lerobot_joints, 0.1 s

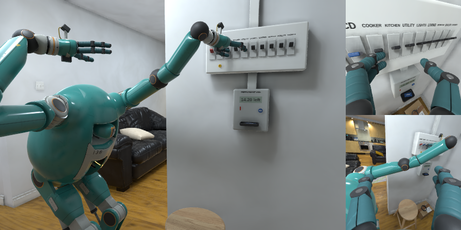R joints 67 85 50 139 125 -60 111, 255 -139 1239, 38 92 -7, 91 -37 17, 126, tips 0 -75 146, 12 74 147, -12 74 147. L joints 140 11 11 25 -70 -96 141, 712 232 1271, 44 87 -22, 89 -45 2, 74, tips 0 46 145, 12 -46 147, -12 -45 146. Torso joints 332. Camera 867 -814 1104, -40 91 -12, 91 41 -1
{"right_j1.pos": 66.8, "right_j2.pos": 84.8, "right_j3.pos": 50.1, "right_j4.pos": 138.9, "right_j5.pos": 125.2, "right_j6.pos": -59.6, "right_j7.pos": 111.1, "right_grip.pos": 100, "right_thumb_x.pos": 0.0, "right_thumb_y.pos": -74.9, "right_thumb_z.pos": 145.6, "right_index_x.pos": 11.5, "right_index_y.pos": 73.6, "right_index_z.pos": 146.7, "right_middle_x.pos": -11.5, "right_middle_y.pos": 73.7, "right_middle_z.pos": 146.7, "left_j1.pos": 139.6, "left_j2.pos": 10.6, "left_j3.pos": 10.6, "left_j4.pos": 25.1, "left_j5.pos": -69.9, "left_j6.pos": -95.8, "left_j7.pos": 141.4, "left_grip.pos": 59, "left_thumb_x.pos": 0.0, "left_thumb_y.pos": 45.9, "left_thumb_z.pos": 145.5, "left_index_x.pos": 11.5, "left_index_y.pos": -45.7, "left_index_z.pos": 146.7, "left_middle_x.pos": -11.5, "left_middle_y.pos": -45.3, "left_middle_z.pos": 146.3, "t1.pos": 332.4}

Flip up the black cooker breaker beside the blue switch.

{"right_j1.pos": 66.8, "right_j2.pos": 84.8, "right_j3.pos": 50.2, "right_j4.pos": 138.9, "right_j5.pos": 125.2, "right_j6.pos": -59.6, "right_j7.pos": 111.2, "right_grip.pos": 100, "right_thumb_x.pos": 0.0, "right_thumb_y.pos": -74.9, "right_thumb_z.pos": 145.6, "right_index_x.pos": 11.5, "right_index_y.pos": 73.6, "right_index_z.pos": 146.8, "right_middle_x.pos": -11.5, "right_middle_y.pos": 73.6, "right_middle_z.pos": 146.8, "left_j1.pos": 139.8, "left_j2.pos": 10.7, "left_j3.pos": 10.5, "left_j4.pos": 25.3, "left_j5.pos": -70.0, "left_j6.pos": -95.5, "left_j7.pos": 140.6, "left_grip.pos": 58, "left_thumb_x.pos": 0.0, "left_thumb_y.pos": 45.8, "left_thumb_z.pos": 145.7, "left_index_x.pos": 11.5, "left_index_y.pos": -45.2, "left_index_z.pos": 146.8, "left_middle_x.pos": -11.5, "left_middle_y.pos": -45.2, "left_middle_z.pos": 146.4, "t1.pos": 332.7}
